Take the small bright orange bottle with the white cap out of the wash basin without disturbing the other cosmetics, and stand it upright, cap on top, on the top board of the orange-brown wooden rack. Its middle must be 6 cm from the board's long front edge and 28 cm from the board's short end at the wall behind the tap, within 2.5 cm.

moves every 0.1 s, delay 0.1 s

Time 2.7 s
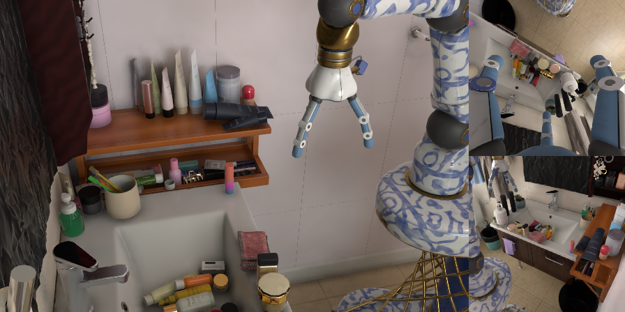C533 R546618454500600501523501403142t500418647i571541647m429541647e612569501

hold
R493506503499508500500t500506500i495497500m505497500
R481516507498519501500t500512500i490494500m510494500
R470525510497530501500t500511500i490494500m510494500
R464532513495538500500t500509499i491495499m509495499
R461537515494542500500t500506500i491495500m509495500
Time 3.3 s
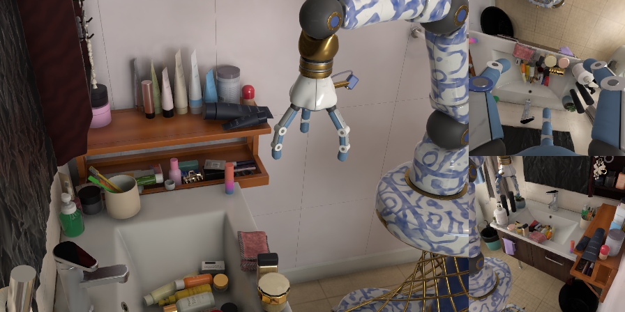C533 R536626457499600498489497401124t500430647i560535647m440535647e609570501

R460538516495543500500t500505500i490495500m510495500
R460541517494544499500t500506500i490494500m510494500
R460542517494544498500t500507500i490494500m510494500
R460543517493543498500t500508500i490494500m510494500
R461545517493543497500t500508500i490494500m510494500
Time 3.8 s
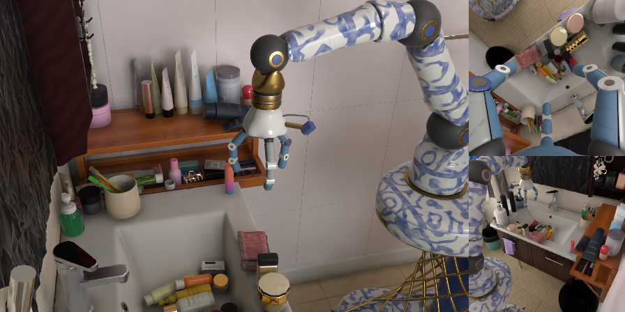C533 R514649466496599489419491441095t500440647i546527647m454527647e596576499

R463547517493542496500t500508500i490494500m510494500
R463548517493541496500t500508500i490494500m510494500
R464549516493539496500t500508500i489494500m511494500
R466551515493538496500t500510500i495497500m505497500
R467552513493536495500t500512500i495497500m505497500
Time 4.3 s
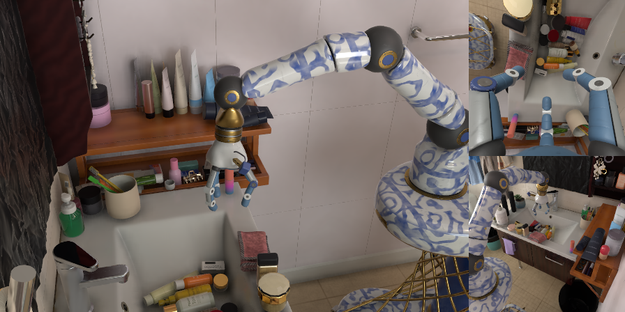C533 R495676475493598481401496516064t500453647i531518647m469518647e579590498

R468553512493534495500t500512500
R470555510493532495500t500502500i495497499m505497499
R473555507494530495500t500508497i487492495m513492495
R476556504494528495500t500502500i499500500m501500500
R479558501494526495500t500508499i495497499m505497499
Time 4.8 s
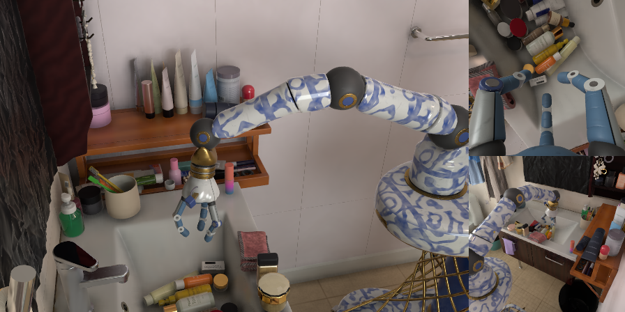C533 R479706480490596475430511570040t500466646i522512645m478512645e563613500

R483552498495520496500t500501501i507504502m493504502
R488542494497512498500
R493530493498505500500
R496519495
R498510497
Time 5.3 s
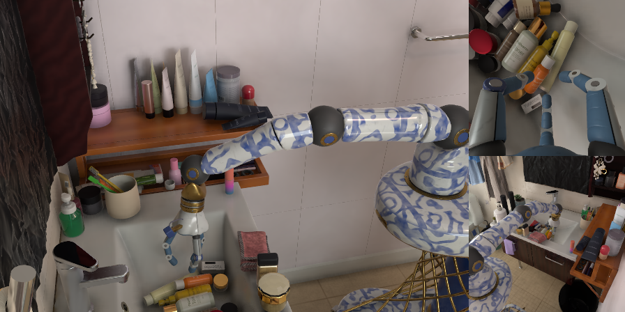C533 R472729478489595472451520585047t500468646i527516646m473516646e555638501

R499505498
hold
R500501500
hold
hold
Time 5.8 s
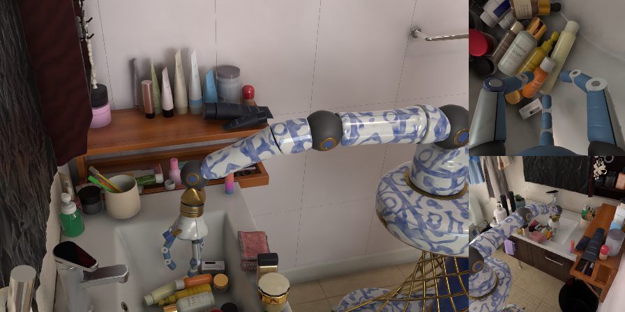C533 R472731478489595472451519585048t500468646i528516646m472516646e555641502

hold
R501501500
R501503499
R501504498
R501504498
R501504499
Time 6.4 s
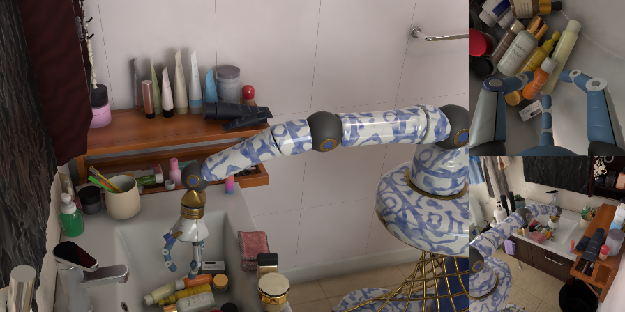C533 R472732477489595472451519585048t500468646i528516646m472516646e555642501

R500505499
R499505498
R499505498
R500504499
R500505499
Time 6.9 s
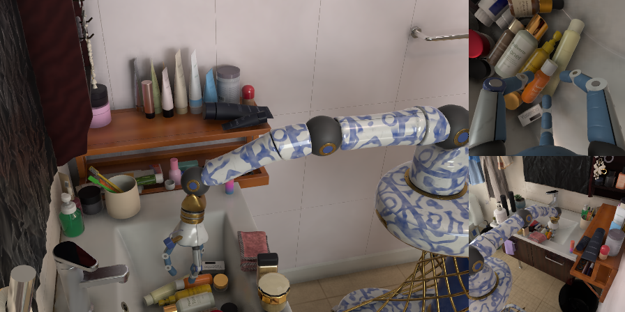C533 R472735476489595472451519585048t500468646i528516646m472516646e555645501

R500505498
R499505499
R499504499
R500505499
R500504498
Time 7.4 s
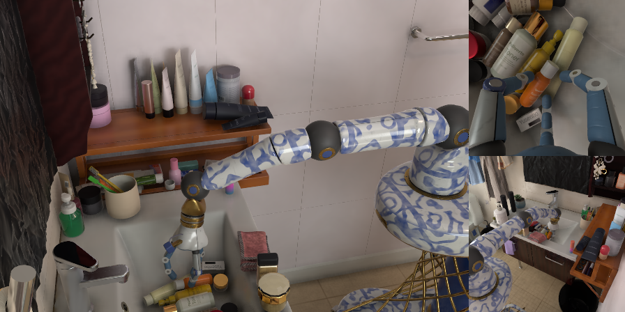C533 R472738476489595472451519585048t500468646i528516646m472516646e555649501

R499504498
R499505498
R499506499
R500500501
Rm498502502
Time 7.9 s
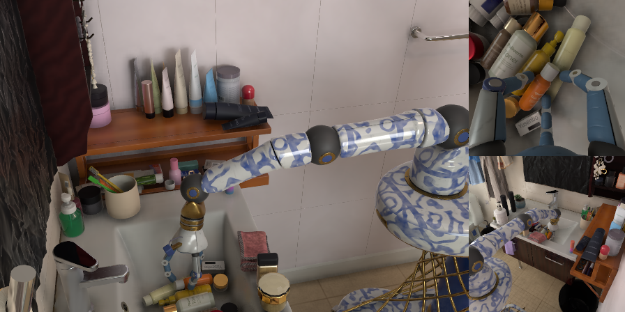C533 R472739475489595472451519585047t500468646i528516646m473514645e555651502

hold
R501500500m498503501
Rm498503501
hold
Rt500503500i497498500m502499501
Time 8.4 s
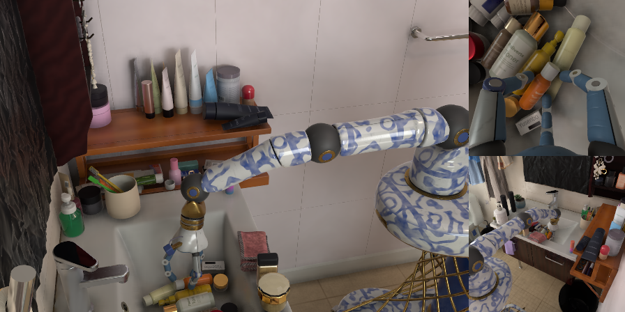C533 R472739475489595472451519585047t500468646i528516646m473515646e555650501

Rt500509500i492496500m508496500
Rt500511500i490494500m510494500
Ri490494500m510494500
Rt500502499i499499499m502498499
Rt500507497i496496497m505495496
Rt500511494i492494494m510492493
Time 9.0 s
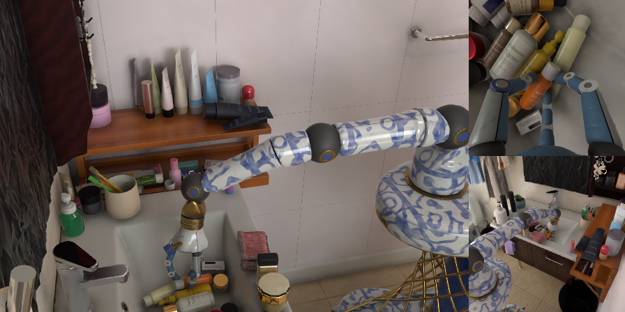C533 R472739475489595471451520585032t500473648i520512647m481512648e555650501

Rt500512495m509492494
R500499501t500514495i491492496m509492496
R500496501i495493498m507490496
R500492501i497493498m506490496
R501487501t500512496m505489496
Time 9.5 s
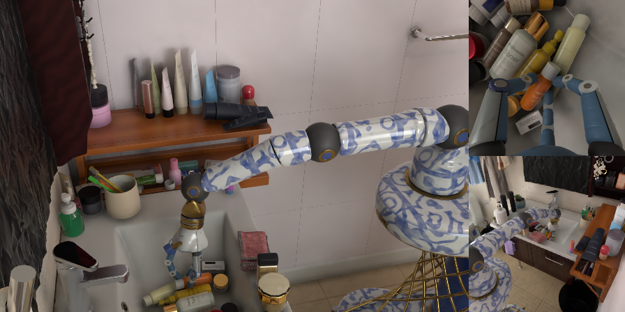C533 R472739475489595471451520585026t500475646i514511644m485512645e555649501

R501483502i498492498m504488496
R501483503
R501486502501500499500t500513495i499492498
R501492501
Ri501492498m503488496
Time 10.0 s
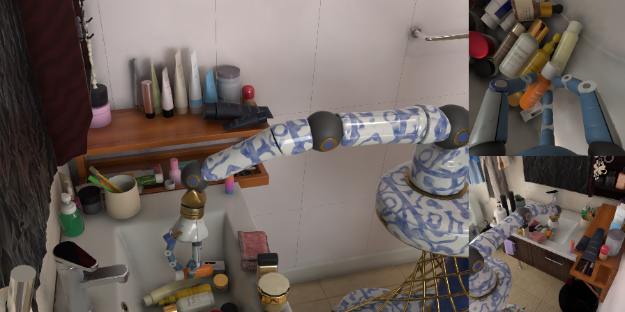C533 R472731476489595472451519585026t500474647i514510644m485511645e555641501

hold
hold
R500486501500502503500i502492499
R501470502501504506500
R502458503502507509500
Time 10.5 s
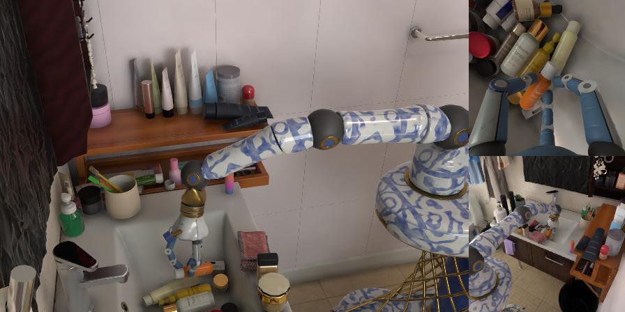C533 R472728477487595472451518586026t500474647i514510644m485511645e555637500

R501454506504510512500
R501453509504511513500
R501454511504511513500
R500458513504511513500
R499461514504511514500t500515494i502492499m502488497
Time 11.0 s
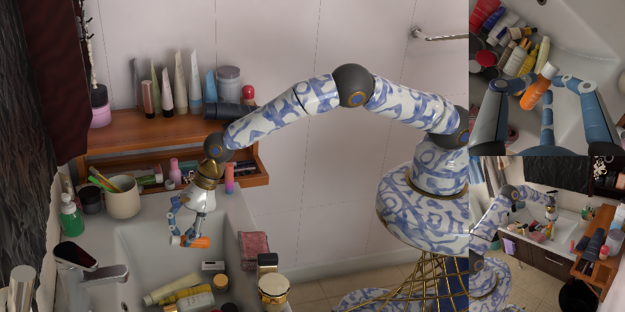C533 R471704480462591482464504593026t500474647i515510644m485511645e567607495

R499462516504511514500
R499464518504511514500
R498467520504511513500
R498468521504511513500
R497470522504511514500
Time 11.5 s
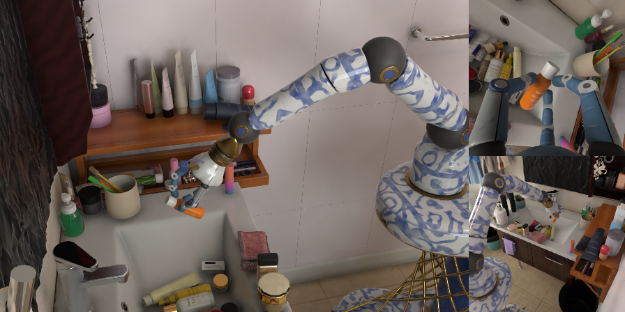C533 R470683490437578498485490598026t500474647i515510644m485511645e580592490

R497472524505512514500
R496473526505512514500
R496475527504511514500
R496477529504511514500
R495479531504511514500
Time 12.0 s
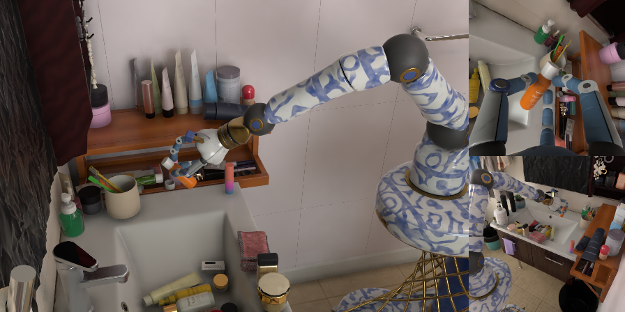C533 R467667504420558518509483598026t500474647i515510644m485511645e587589483

R494480531505511514500
R494483534505512514500
R494485535504512515500
R494486536504511515500
R493489539504511514500
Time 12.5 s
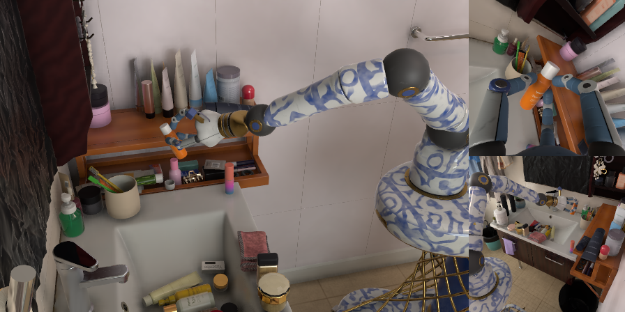C533 R464656522414533538534482592026t500474647i515510644m485511645e586595476

R492491540504511514500
R492495541505511514500
R491498544505511515500
R490504546504511515500
R491509544504510513500
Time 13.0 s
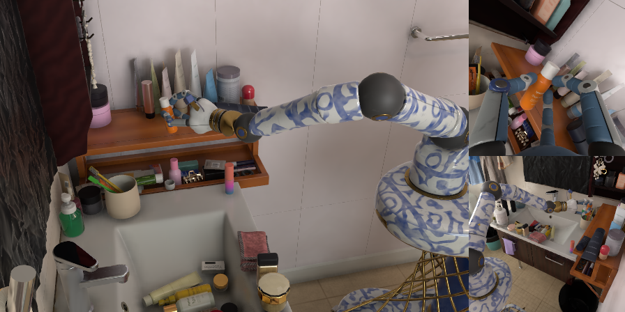C533 R459651545418507557556488582026t500474647i515510644m485511645e575609477

R492513537503507509500
R494515527501504504500e483526513
R497514517500501502500
R498512508
R499507504
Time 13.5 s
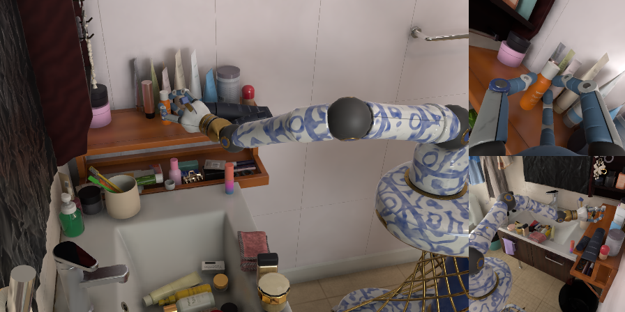C533 R455658564425493566566494575026t500474647i515510644m485511645e564624483

hold
hold
hold
hold
R501502500499500500500
R501504499498500500500
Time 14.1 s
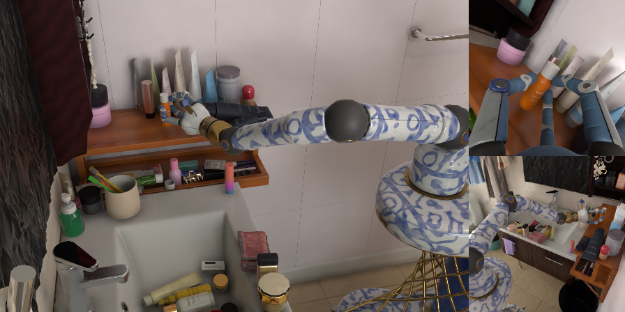C533 R455660565425494566566494575026t500474647i515510644m485511645e563626484

R500504499498500500500
R500505500
R500505501
R500505500
R501505500
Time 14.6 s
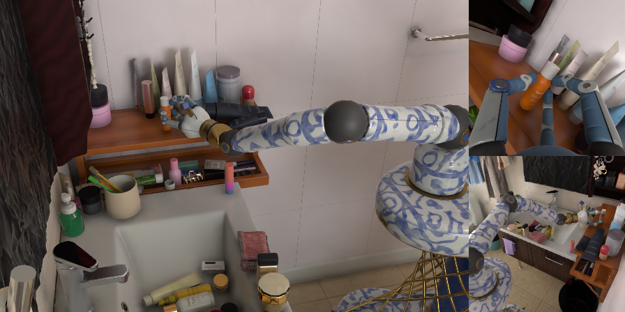C533 R455662564425495566566496575026t500474647i515510644m485511645e563626484

R500505500
R500505500
R500499500
R500499501
hold
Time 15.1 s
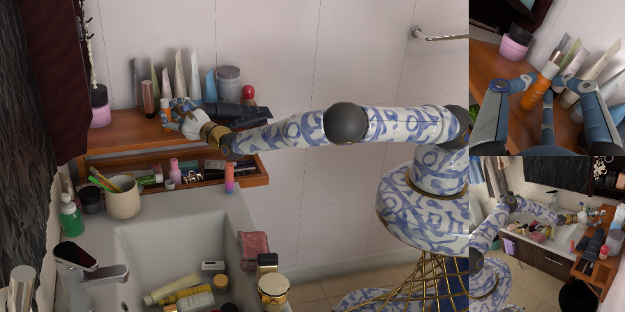C533 R455664564425495566566496575026t500474647i515509645m485511645e562627485

hold
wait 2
Rt500511496i500496500m503494498
Rt500504499i500498500m500497499
Rt500499500i501500500m499500500
Rt500498500i502500500m498500500
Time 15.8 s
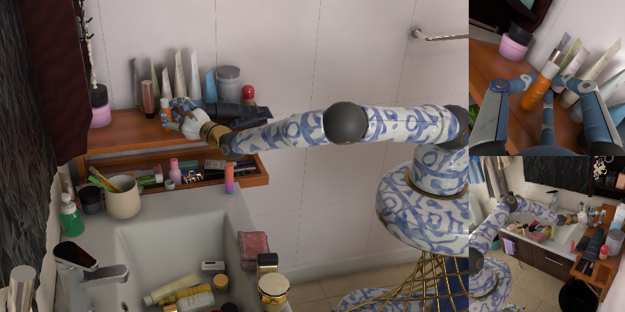C533 R455664564425495566566496575027t500473647i515510645m485512645e562627485

Rt500498500i503501500m498501500
Rt500498500i503502500m497501500
Rt500496499i506504500m493503500
Ri507504501m492503501
Rt500499500m493502501
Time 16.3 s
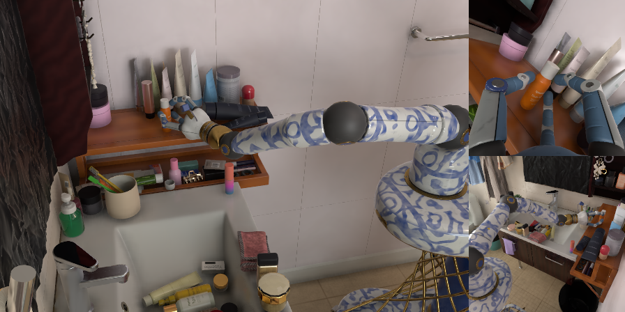C533 R455664564425495566566496575037t500469647i520512645m480514645e562627485

Rt500502500i504502501m495501501
R501499499t500499500i506503501m494502500
R505499496t500492500i510505501m491504500
R509498492m491504500
R515495485m494503500
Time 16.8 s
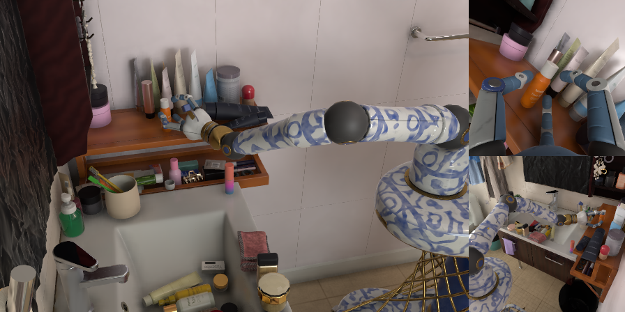C533 R457663563425495566566496575054t500464647i530517647m470518646e563626484

R520493480i503502500
R523488475
R521485472
R517485475
R511487480e516489485
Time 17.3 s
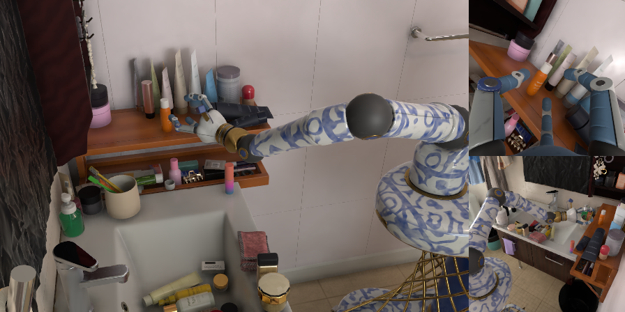C533 R467658550424495565566496575063t500460647i534520647m466520646e572617474

R505492488
hold
hold
hold
hold
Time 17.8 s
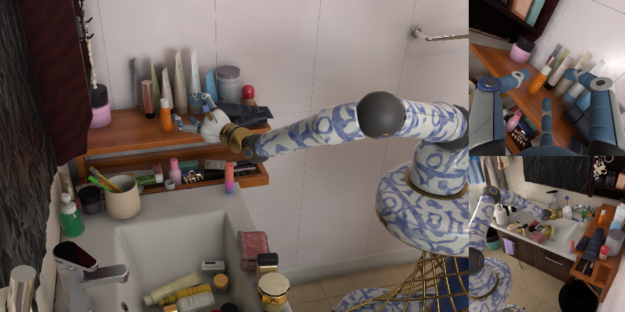C533 R469655546425495566566496575063t500460647i534520647m466520646e576614470

hold
hold
hold
hold
hold
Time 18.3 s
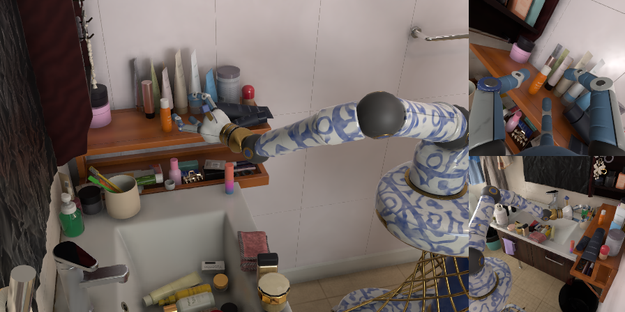C533 R469655546425494566566496575063t500460647i534520647m466520646e576614470

hold
hold
hold
hold
hold
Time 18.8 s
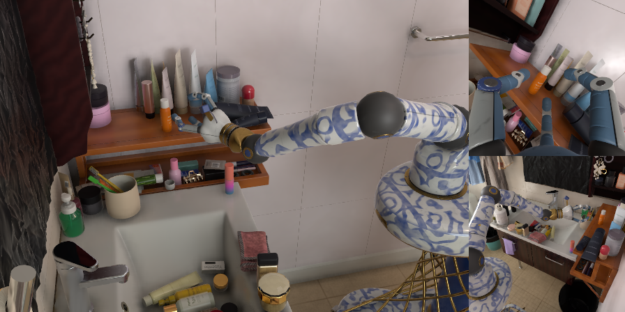C533 R469655546425494566566496575063t500460647i534520647m466520646e576614470

done
